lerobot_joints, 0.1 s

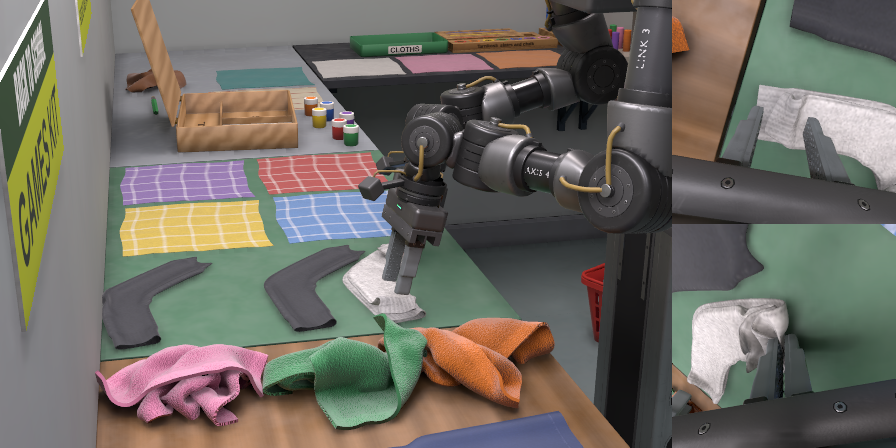R joints -27 -4 -1 110 -32 -59 74, 286 -121 818, 33 33 -88, -62 -63 -47, 4. L joints 7 15 -62 106 27 -90 42, 353 84 854, 25 2 -97, 10 -99 1, 40. Torso joints 931. Base. Camera 705 1404 1437, -18 -92 -34, -98 20 -1
{"right_j1.pos": -27.1, "right_j2.pos": -4.3, "right_j3.pos": -1.1, "right_j4.pos": 110.0, "right_j5.pos": -32.0, "right_j6.pos": -59.4, "right_j7.pos": 73.6, "right_grip.pos": 4, "left_j1.pos": 7.1, "left_j2.pos": 15.0, "left_j3.pos": -61.9, "left_j4.pos": 105.9, "left_j5.pos": 27.0, "left_j6.pos": -90.4, "left_j7.pos": 41.8, "left_grip.pos": 37, "t1.pos": 930.8, "forward.pos": 0.0, "left.pos": 0.0, "turn_left.pos": 0.0}

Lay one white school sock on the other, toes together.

{"right_j1.pos": -26.2, "right_j2.pos": -4.4, "right_j3.pos": -4.0, "right_j4.pos": 111.1, "right_j5.pos": -27.1, "right_j6.pos": -64.7, "right_j7.pos": 71.6, "right_grip.pos": 6, "left_j1.pos": 7.0, "left_j2.pos": 15.0, "left_j3.pos": -61.8, "left_j4.pos": 105.9, "left_j5.pos": 27.0, "left_j6.pos": -90.3, "left_j7.pos": 41.7, "left_grip.pos": 37, "t1.pos": 930.8, "forward.pos": 0.0, "left.pos": 0.0, "turn_left.pos": 0.0}
